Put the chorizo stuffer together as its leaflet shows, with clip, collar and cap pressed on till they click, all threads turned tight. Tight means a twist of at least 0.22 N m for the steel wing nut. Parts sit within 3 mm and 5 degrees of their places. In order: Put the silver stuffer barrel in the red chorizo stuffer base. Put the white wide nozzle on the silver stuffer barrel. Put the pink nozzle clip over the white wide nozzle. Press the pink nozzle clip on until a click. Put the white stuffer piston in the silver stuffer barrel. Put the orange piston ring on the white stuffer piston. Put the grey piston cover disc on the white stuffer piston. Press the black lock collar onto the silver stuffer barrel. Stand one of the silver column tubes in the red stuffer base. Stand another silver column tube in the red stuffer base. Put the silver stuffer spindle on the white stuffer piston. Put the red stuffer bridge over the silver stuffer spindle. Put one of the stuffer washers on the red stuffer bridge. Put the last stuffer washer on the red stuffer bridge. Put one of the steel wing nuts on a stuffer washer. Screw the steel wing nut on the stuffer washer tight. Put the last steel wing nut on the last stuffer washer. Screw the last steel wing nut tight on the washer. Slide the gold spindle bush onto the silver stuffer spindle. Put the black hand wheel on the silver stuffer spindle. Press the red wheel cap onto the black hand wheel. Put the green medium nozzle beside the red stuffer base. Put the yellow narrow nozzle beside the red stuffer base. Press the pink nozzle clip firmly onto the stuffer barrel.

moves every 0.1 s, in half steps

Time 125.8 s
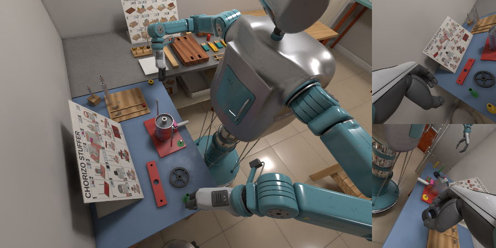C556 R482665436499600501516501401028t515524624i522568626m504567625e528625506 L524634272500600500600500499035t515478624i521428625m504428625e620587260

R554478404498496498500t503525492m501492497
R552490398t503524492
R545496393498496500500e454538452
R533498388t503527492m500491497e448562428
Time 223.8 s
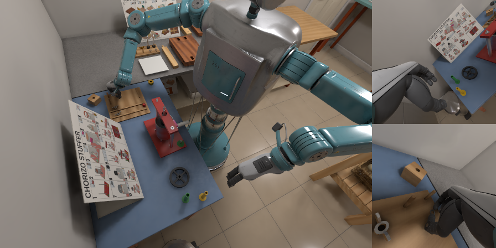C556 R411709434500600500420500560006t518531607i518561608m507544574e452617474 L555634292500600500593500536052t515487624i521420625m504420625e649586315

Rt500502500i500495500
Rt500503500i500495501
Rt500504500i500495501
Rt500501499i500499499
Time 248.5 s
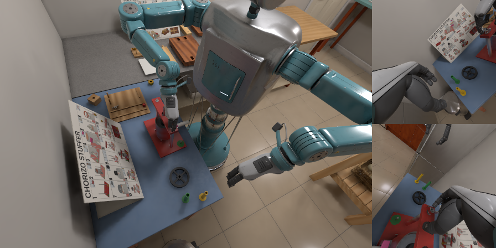C556 R499656355500600500511500401028t515517624i515578625m507543574e452593436 L555634292500600500593500535052t515487624i521420625m504420625e649586315

R494500504
R482502509
R476502518
R477502525
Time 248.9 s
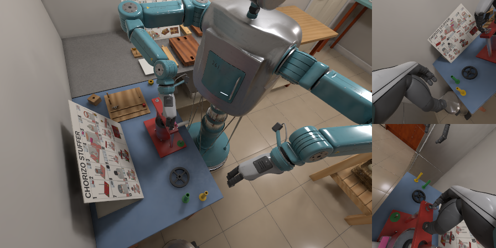C556 R496656357500600500511500401028t515517624i515577626m507543574e451593439 L555634292500600500593500536052t515487624i521420625m504420625e649586315

R486502529
R495502533
R509502533i500495499
R520500527i500494499
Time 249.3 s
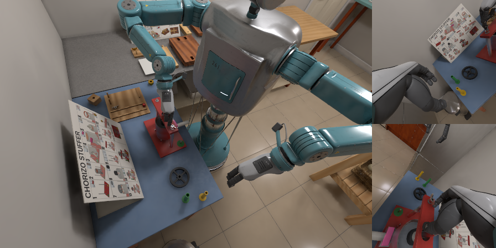C556 R495657363500600500511500401029t515517624i515580626m507543574e449593445 L555634292500600500593500535052t515487624i521420625m504420625e649586315

R530500516i501494499
R534500503500500500500
R533502491i501497500
R529502480e510498465
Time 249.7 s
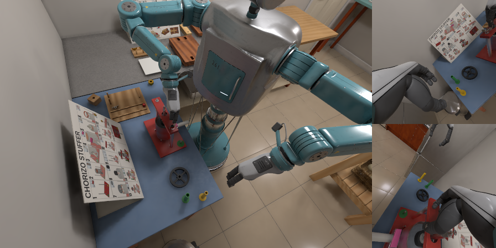C556 R500656364500600500510500401026t515517624i515574625m507543574e450595442 L555634292500600500593500535052t515487624i521420625m504420625e649586315

R520502472i501500501
R507502466
R493502468i501503501
R481502474i500505500
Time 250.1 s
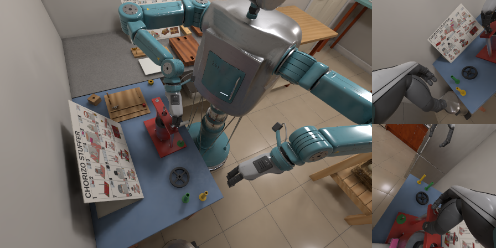C556 R502657358500600500511500401025t515517624i516571625m507543574e452594436 L555634292500600500593500536052t515487624i521420625m504420625e649586315

R474502481i500506500
R467500491i499506500
R463500505i499505500
R466500517i498503500
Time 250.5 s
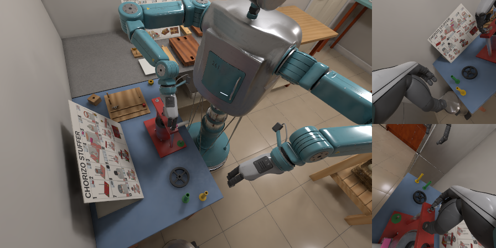C556 R497657356500600500511500401029t515517624i516578625m507543574e451594438 L555634292500600500593500536052t515487624i521420625m504420625e649586315

R477502527
R489502532i498497500
R504502535i499495500
R514500531i500493500
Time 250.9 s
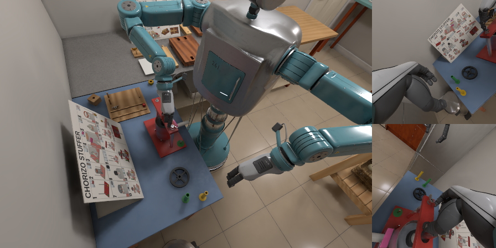C556 R495657362500600500511500401031t515517624i514583625m507543574e450594444 L555634292500600500593500535052t515487624i521420625m504420625e649586315

R526500521i501492500e500498500
R533500509i501492500e504498486
R534502498i501493500e507500477
R533502487i502495500
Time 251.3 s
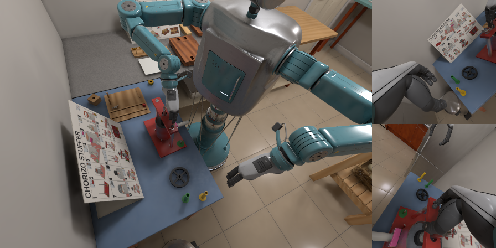C556 R500657364500600500510500401027t515517624i514574625m507543574e450594443 L555634292500600500593500535052t515487624i521420625m504420625e649586315

R524502476i502498500
R513502468
R497502468i501503500
R485500471i500505500
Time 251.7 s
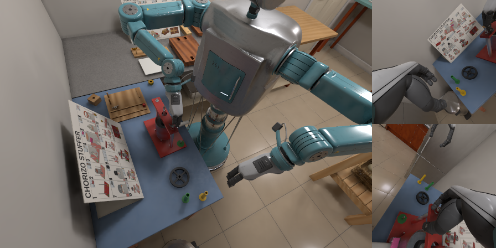C556 R503657359500600500510500401024t515517624i516570625m507543574e452594437 L555634292500600500593500536052t515487624i521420625m504420625e649586315

R475500477i500506500
R468500487i499507500
R464502501i499506500
R465502513i498504500
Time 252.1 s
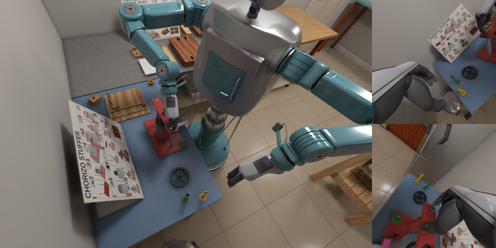C556 R498657356500600500511500401028t515517624i517578625m507543574e452594438 L555634292500600500593500536052t515487624i521420625m504420625e649586315

R472502522
R483500532i498498500
R497500534i499496500
R511502534i499494500
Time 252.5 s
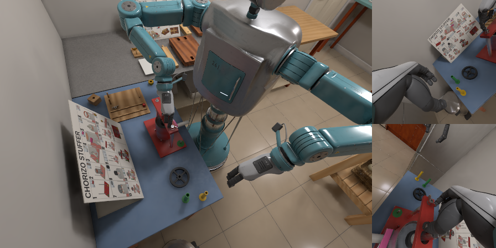C556 R494657361500600500511500401031t515517624i514583625m507543574e450594444 L555634292500600500593500535052t515487624i521420625m504420625e649586315

R521502525i500492500
R531500514i501492500e502498492
R534500503i502493500e505496480
R534500489i502494500
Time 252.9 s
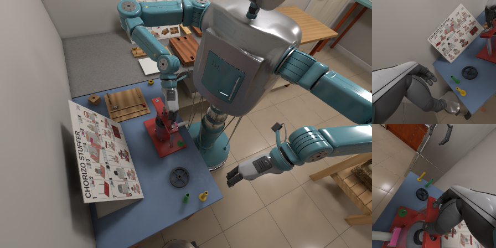C556 R498657364500600500510500401028t515517624i514577625m507543574e450594443 L555634292500600500593500535052t515487624i521420625m504420625e649586315

R527502480
R518504471i502499500
R504504469i501502500
R493502468i501504500
